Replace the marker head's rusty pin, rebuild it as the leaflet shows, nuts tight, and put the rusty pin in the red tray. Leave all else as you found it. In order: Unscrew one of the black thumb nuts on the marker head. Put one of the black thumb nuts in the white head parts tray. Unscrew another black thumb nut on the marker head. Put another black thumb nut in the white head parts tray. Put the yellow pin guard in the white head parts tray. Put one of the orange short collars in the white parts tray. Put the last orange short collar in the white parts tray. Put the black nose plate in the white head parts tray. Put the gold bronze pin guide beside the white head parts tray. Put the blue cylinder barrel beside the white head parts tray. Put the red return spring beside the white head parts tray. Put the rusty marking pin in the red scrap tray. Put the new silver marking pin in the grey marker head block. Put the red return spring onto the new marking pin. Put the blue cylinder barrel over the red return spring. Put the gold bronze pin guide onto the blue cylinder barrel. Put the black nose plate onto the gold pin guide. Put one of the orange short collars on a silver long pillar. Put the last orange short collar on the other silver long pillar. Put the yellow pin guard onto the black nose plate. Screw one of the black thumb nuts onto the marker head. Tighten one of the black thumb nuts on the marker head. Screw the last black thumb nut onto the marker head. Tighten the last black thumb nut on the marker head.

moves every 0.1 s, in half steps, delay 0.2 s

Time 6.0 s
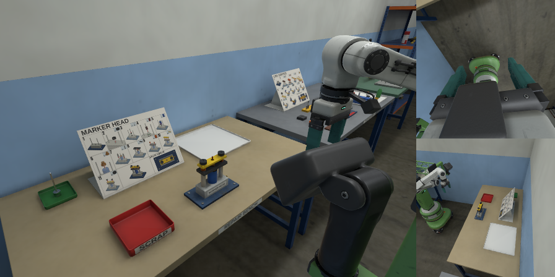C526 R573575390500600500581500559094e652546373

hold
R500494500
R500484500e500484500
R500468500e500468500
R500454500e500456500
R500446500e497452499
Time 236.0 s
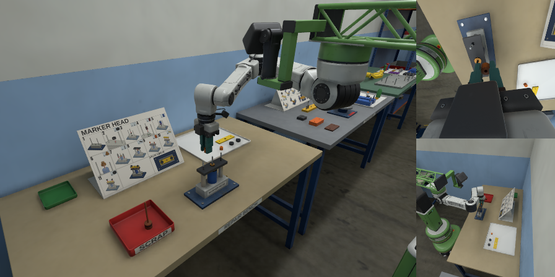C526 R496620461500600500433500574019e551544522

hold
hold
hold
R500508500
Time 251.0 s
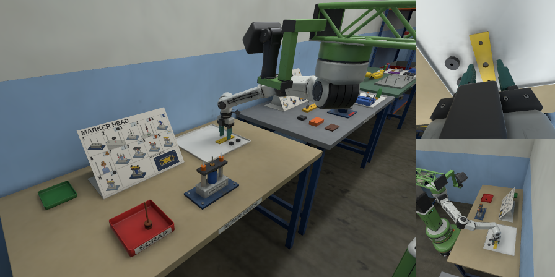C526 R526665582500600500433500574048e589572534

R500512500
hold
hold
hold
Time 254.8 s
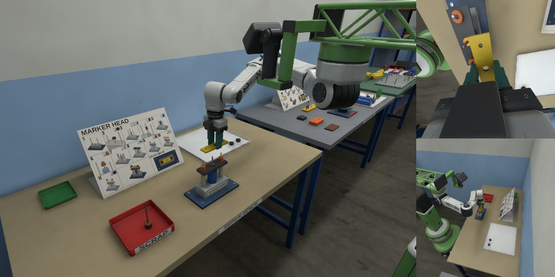C526 R505620469500600500433500574035e566543530

R494506466
R498504486
R500500496
hold
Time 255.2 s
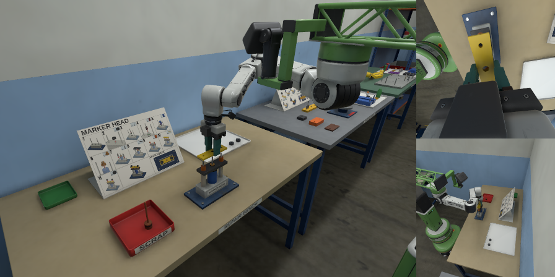C526 R503621463500600500433500574035e559544526

hold
R500510500
R500522500500498500500
R499528498
R499528498
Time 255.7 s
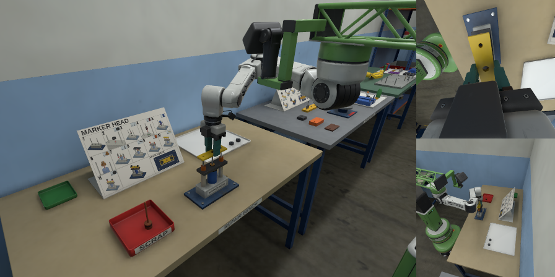C526 R504623463500600500433500574035e558545526

R500530500
R500528500
R500516500
hold
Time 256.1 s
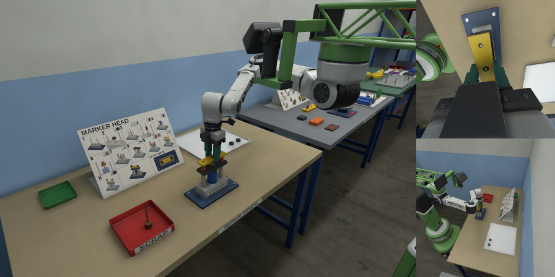C526 R503630463500600500432500574035e558550526

hold
R500500500500500500513
hold
hold
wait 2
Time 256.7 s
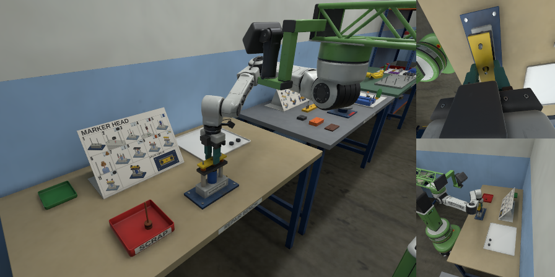C526 R503630463500600500432500574039e558550526

hold
R500490500
R500472500
R501460502e504466500
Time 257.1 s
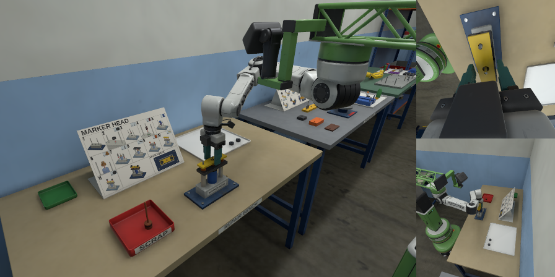C526 R503630463500600500432500574048e558550526

R502456505500498500500
R511464524500492500500
R521478552500486500500
R529492579500482500500
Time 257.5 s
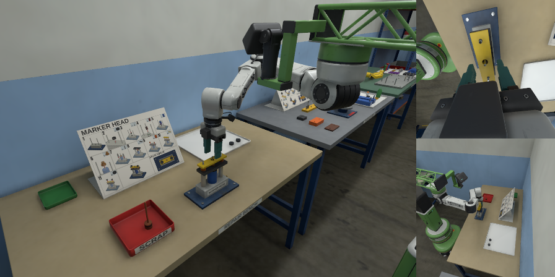C526 R504622465500600500431500572048e561544527

R535504594500478500500
R538510601502476499500e592494529
R539514603502474499500e589492522
R537516604500472500500e586496516
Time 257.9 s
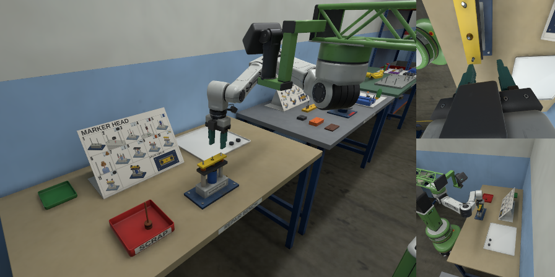C526 R512622486500600500419500559048e578542534

R537520604500470500500e582498512
R537520602500468500500
R537522602502468499500
R537524602500468500500
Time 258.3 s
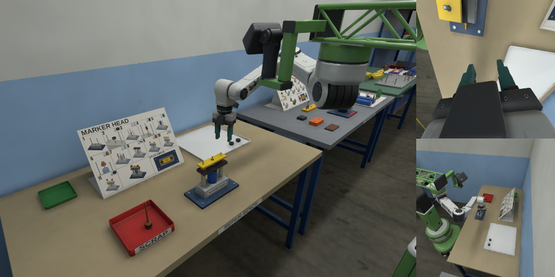C526 R520626508500600500408500539048e595542536

R538526599500466500500
R538528599500466500500e550506500
R538530599503466501500e539508498
R536532600503466501500e534510498
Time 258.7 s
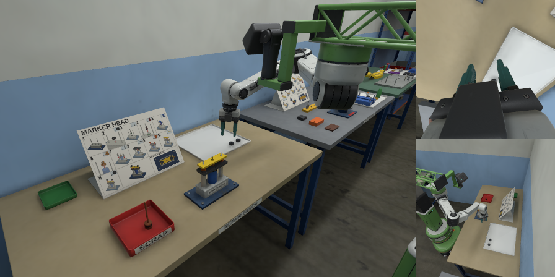C526 R528632529500600499401500516048e608544537

R537534597500466500500
R537534597500468500500
R536538596502470499500
R536544596502470499500e504526500
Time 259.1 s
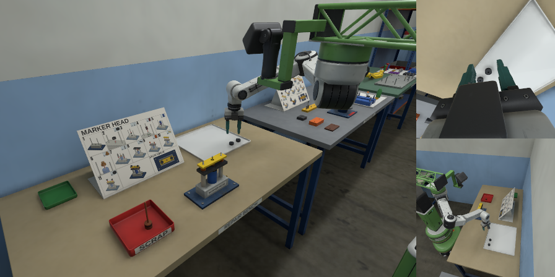C526 R535640550500600499400500492048e614548536

R532548593501472502500e499530503
R530554587501474502500
R529562579502476499500
R522564558502478499500
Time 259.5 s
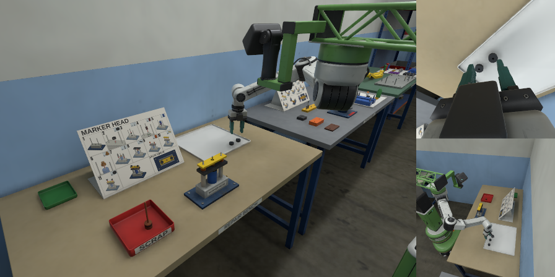C526 R542649567500600499403500475048e614555536

R513554534501482502500
R506534513501486502500
R500514504
R498502501502498499500
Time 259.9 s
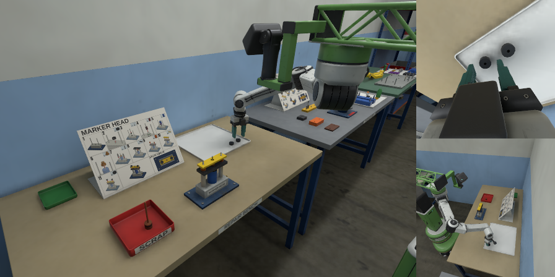C526 R545660576500600499408499462048e612564536

hold
hold
R502510499500500500492e496500500
R502522499
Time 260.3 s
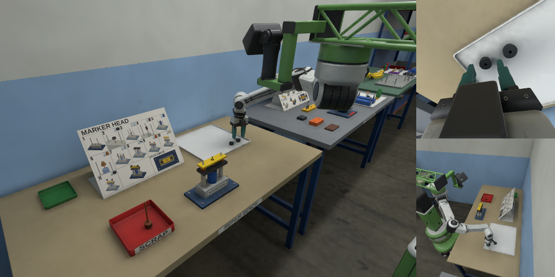C526 R545661576500600500408500461048e611564536

R502530499
R500528500
R500516500
hold
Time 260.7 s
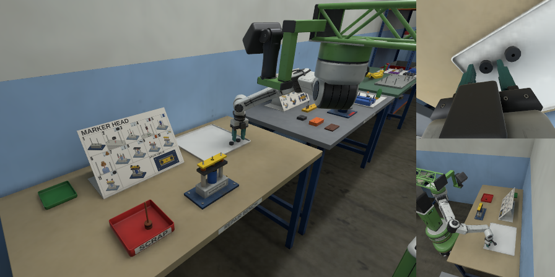C526 R545666576500600500408500461041e610567536

hold
hold
hold
R500498500500500500460
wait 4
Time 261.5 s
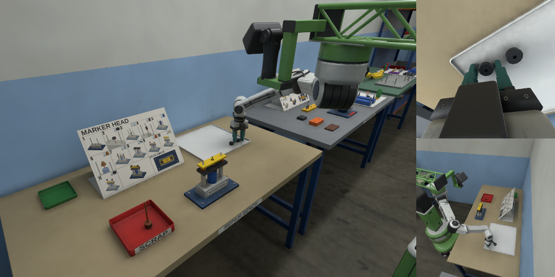C526 R545666576500600500408500461030e610568536

hold
R500490500
R500474500
R495456489500498500500
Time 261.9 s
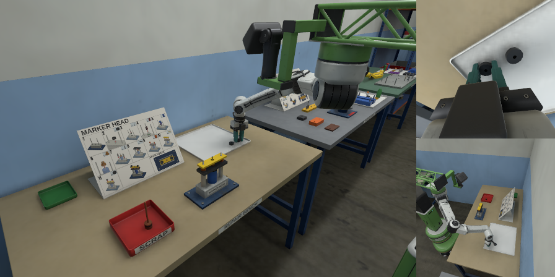C526 R545666576500600500408500461027e610567536

R489442470500492500500e517458503
R478438446500486500500e511446504
R469440424500484500500
R463444411498482501500
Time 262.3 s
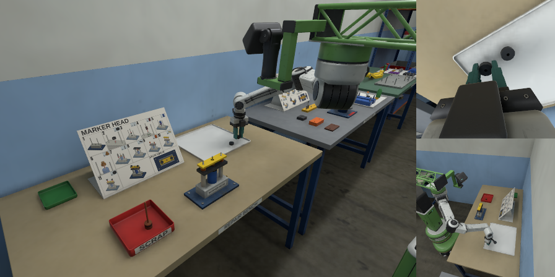C526 R543657572500600500410500457027e613559536

R463452407498478501500
R461454408499476498500
R460458404499476498500e477468502
R460460404500474500500e472466501
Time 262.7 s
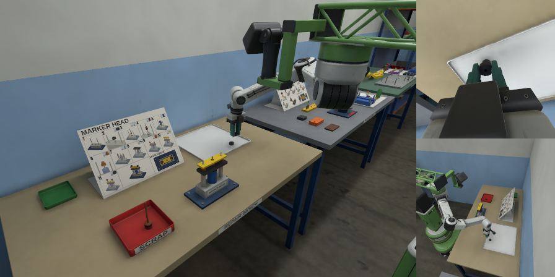C526 R535644551500600500418500443027e613551537

R461462402498472501500e468474501
R459462402498472501500e463478501
R459466402500472500500e452480500
R459466402500472500500
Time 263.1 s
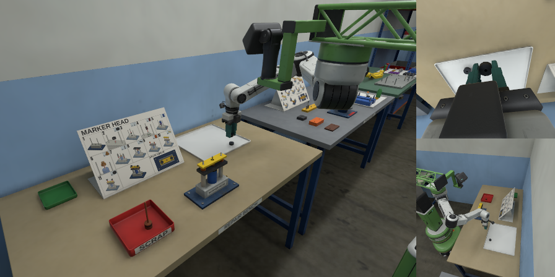C526 R527637533500600500429500429027e606545537

R459466402497470499500
R459468402497470499500
R458470400500470500500e431482491
R458470400500472500500
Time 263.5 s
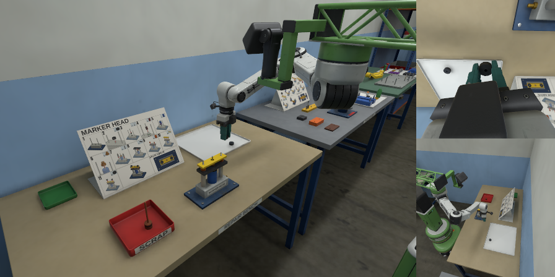C526 R517629510500600500448500415027e594542536

R458472400500472500500
R460474400500472500500
R460476400500474500500e414492475
R457478399498476501500e415490470
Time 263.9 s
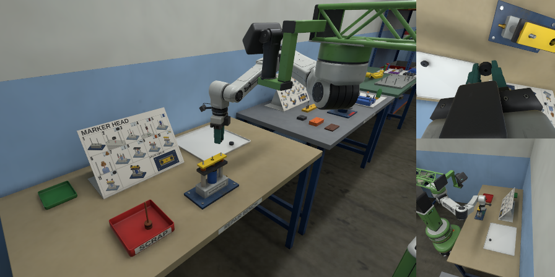C526 R510624492500600500465500406027e578540533

R457480399498476501500
R458484400500478500500
R459490402500480500500
R464500415500482500500e427504458
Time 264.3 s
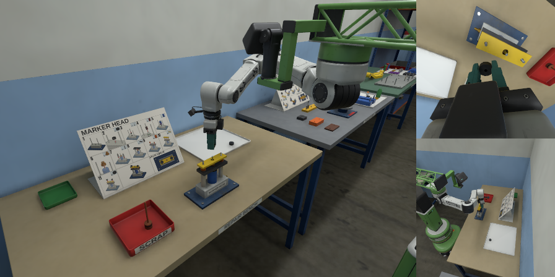C526 R500620468500600500484500401027e559539526

R477512443500484500500
R489514470498488501500
R495508489498494501500
hold
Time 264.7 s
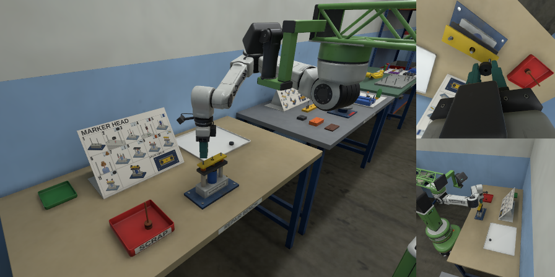C526 R494621455500600500495500400027e547541519

hold
hold
R502506499
R502514499
R502518499
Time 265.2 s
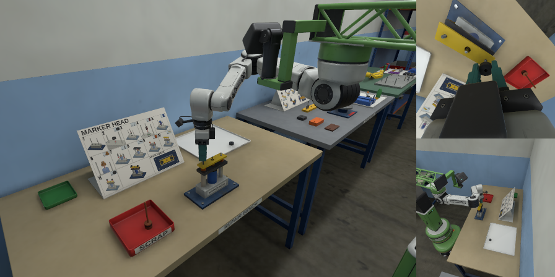C526 R494622454500600500496500400027e547541519

R500518500
R500516500
R500514500500508500500
R500508500500546500500e497504497
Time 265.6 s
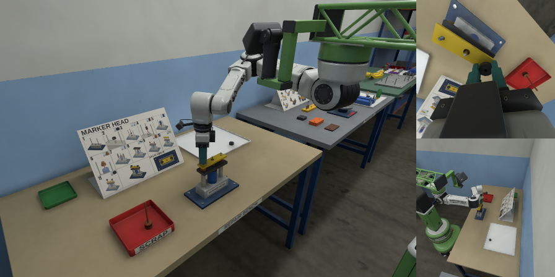C526 R494626454500600500496500400027e546544519

R500502500500590500500e500504500
R500502500500612500500
R500502500500616500500
R500502500500618500500e501512502
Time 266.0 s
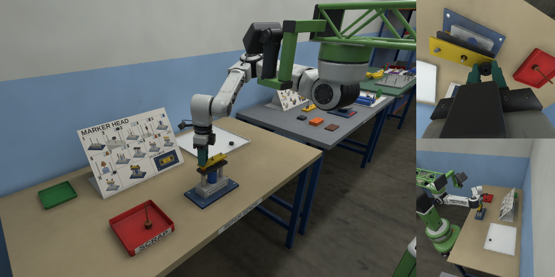C526 R494627454500600500446500416027e546546519

R500502500500618500500
R500502500500618500500e500510500
R500502500500616500500
R500502500500616500500e500510500
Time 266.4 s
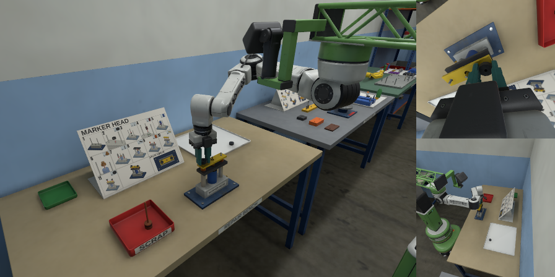C526 R494627454500600500401500485027e547548519

R500502500500616500500
R500502500500616500500
R500502500500616500500e502518504
R500502500500616500500
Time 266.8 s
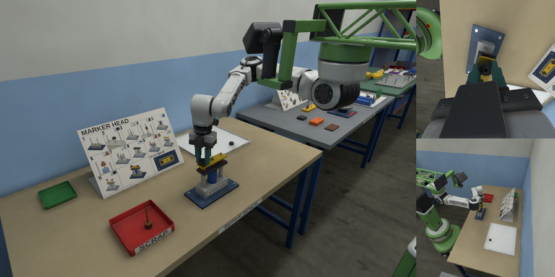C526 R494627454500600500423500564027e547551520

R500502500500618500500e500514500
R500502500500618500500
R500502500500616500500e503512503
R500502500500616500500
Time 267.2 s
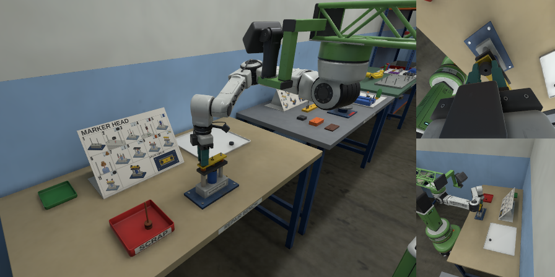C526 R494627454500600500498500600027e548554520

R500502500500616500500e503518501
R500502500500616500500
R500502500500616500500e503516501
R500502500500616500500
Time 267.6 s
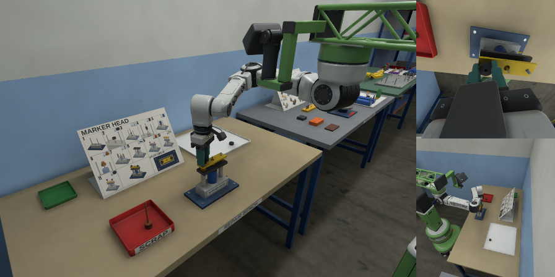C526 R494627454500600500573500568027e548557520

R500502500500608500500e503514501
R500502500500570500500
R500502500500528500500
hold
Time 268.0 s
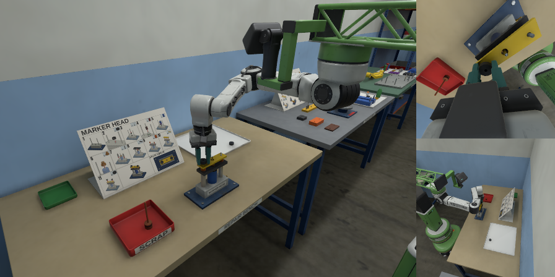C526 R494627454500600500600500503027e548560520

hold
R500502500500498500510
hold
hold
hold
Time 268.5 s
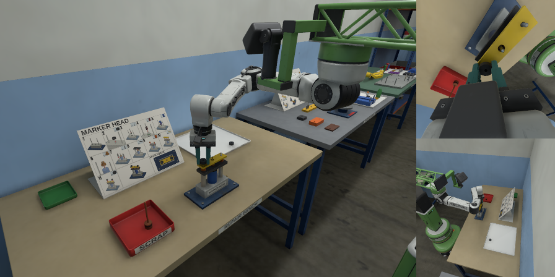C526 R494627454500600500600500501027e548560520

hold
hold
R500498500500492500500
R500498500500452500500
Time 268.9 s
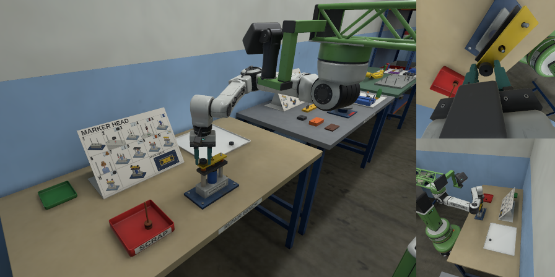C526 R494627454500600500600500502037e548560520

R500500500500410500500e497488499
R502500499500390500500
R500500500500386500500e498476501
R500498500500384500500
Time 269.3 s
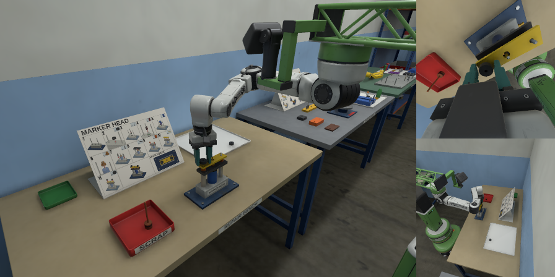C526 R494627454500600500585500552037e548558520

R500498500500384500500
R502500499500384500500e497482499
R500500500500384500500
R499498498500384500500
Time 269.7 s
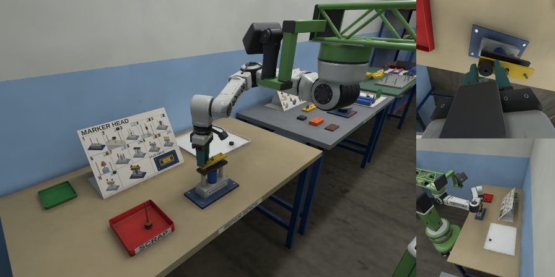C526 R494627454500600500507500600037e548554520

R500498500500384500500e498488501
R500500500500384500500
R500500500500384500500e497480497
R502500499500384500500
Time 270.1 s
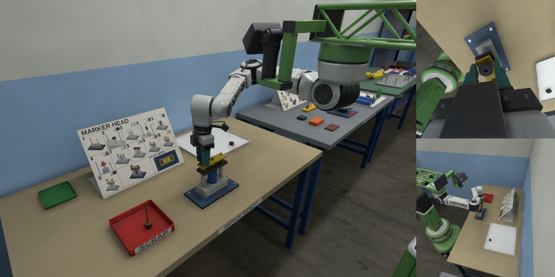C526 R494627454500600500430500571037e547552520

R500498500500384500500
R500500500500384500500e496486495
R500500500500384500500
R500498500500384500500
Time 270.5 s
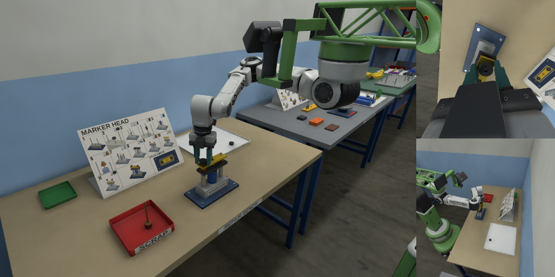C526 R494627454500600500400500495037e547549519

R500498500500384500500e500488500
R500500500500384500500
R502500499500384500500e500488500
R500500500500384500500
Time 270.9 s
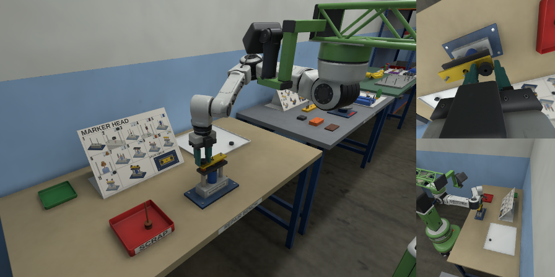C526 R494627454500600500438500422037e546547519

R500498500500384500500e499484498
R500498500500384500500
R500498500500384500500e499488498
R502500499498384501500
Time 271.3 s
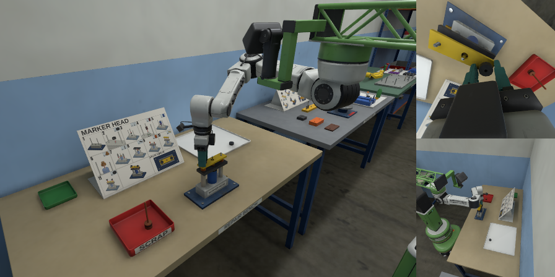C526 R494627454500600500507500400037e546544518

R502500499498392501500e498490496
R500500500500432500500
R500498500500474500500
R500500500
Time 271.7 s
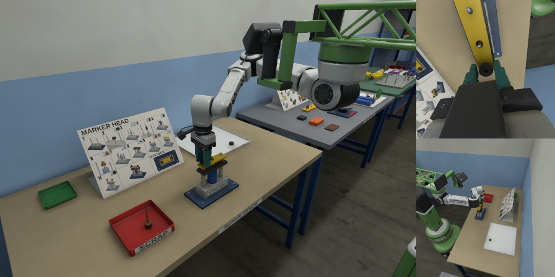C526 R494627454500600500571500430037e546542518

hold
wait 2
R500498500500500500463
hold
hold
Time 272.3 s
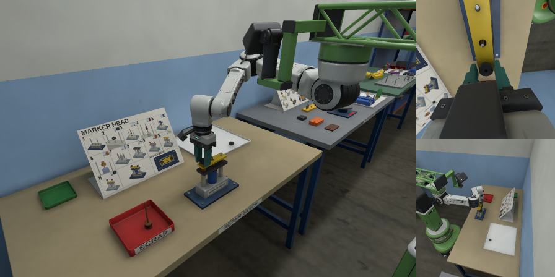C526 R494627454500600500572500430037e546542518

hold
hold
R500500500
R500500500500508500500
R500500500500548500500
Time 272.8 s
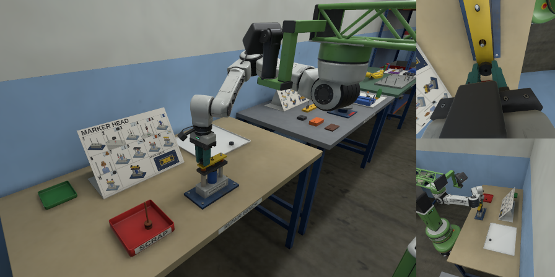C526 R494627454500600500572500430027e546542518

R500500500500590500500
R500500500500610500500e501510502
R500500500500614500500
R500500500500616500500e500506500
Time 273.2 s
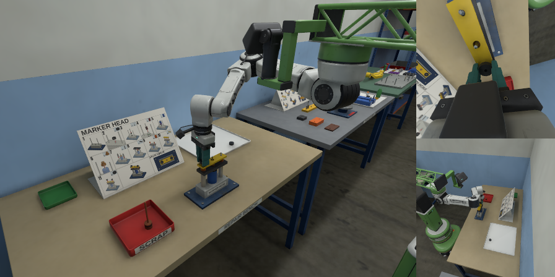C526 R494627454500600500526500403027e546544519

R500500500500616500500
R500500500500616500500e500508500
R500500500500616500500
R500500500500616500500e501510502
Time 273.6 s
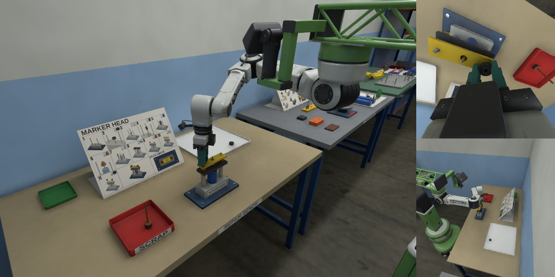C526 R494627454500600500454500411027e547546519

R500500500500616500500
R500500500500616500500e500510500
R500500500500616500500
R500500500500616500500e500512500
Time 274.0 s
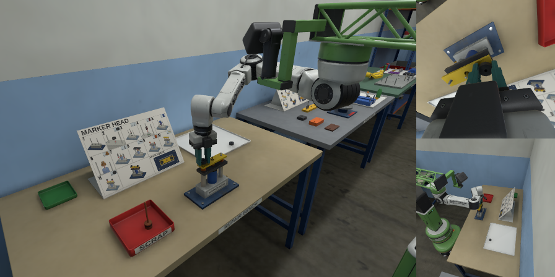C526 R494627454500600500401500486027e547548519

R500500500500616500500
R500500500500616500500e500512500
R500500500500616500500
R500500500500616500500e501512502
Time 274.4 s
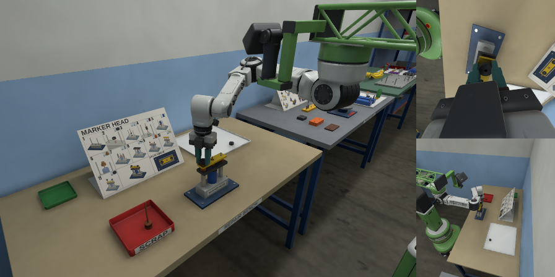C526 R494627454500600500424500564027e547551520

R500500500500616500500
R500500500500616500500e500512500
R500500500500616500500
R500500500500616500500e503516501
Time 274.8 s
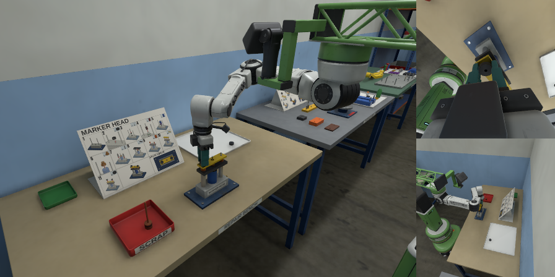C526 R494627454500600500487500599027e547554520

R500500500500616500500
R500500500500616500500e503516501
R500500500500616500500
R500500500500616500500e503514501
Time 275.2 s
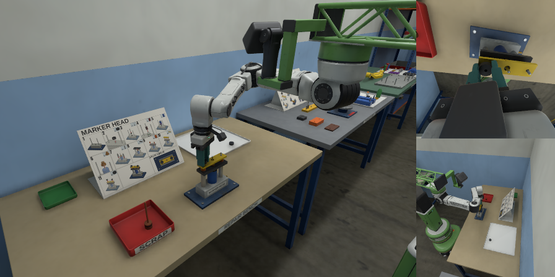C526 R494627454500600500566500576027e548558520

R500500500500608500500
R500500500500568500500
R500500500500526500500
hold
